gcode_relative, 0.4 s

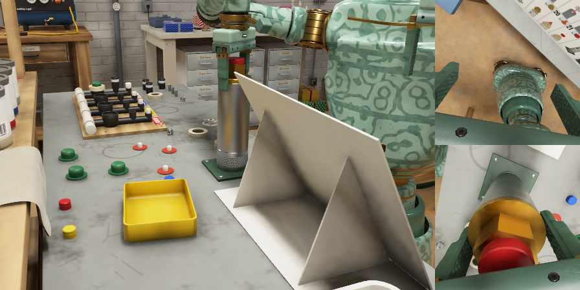R 508 -225 219, 0 0 -100, 99 12 0, 76. L 527 219 305, 0 0 -100, 0 -100 0, 110. Base. Camera 1263 372 430, -71 -61 -36, -65 76 1

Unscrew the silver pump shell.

T1 G91 G1 X0.2 Y0.0 Z0.3 A0.0 B0.3 C45.9 S65.4
